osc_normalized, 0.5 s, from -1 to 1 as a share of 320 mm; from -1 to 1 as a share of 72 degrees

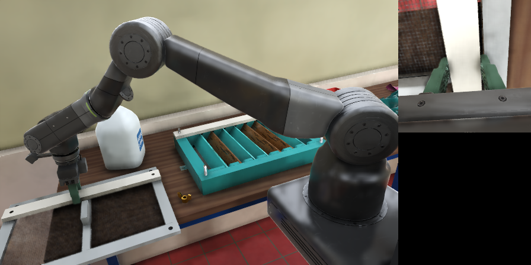R 458 599 26, 0 7 -100, 100 -2 0, 42. Base. Camera -301 420 533, 86 -25 -45, -33 -94 -9

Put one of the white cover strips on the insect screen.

[0.000, -0.001, -0.002, 0.000, 0.000, 0.000, 0.03, 0.000, 0.000, 0.000]
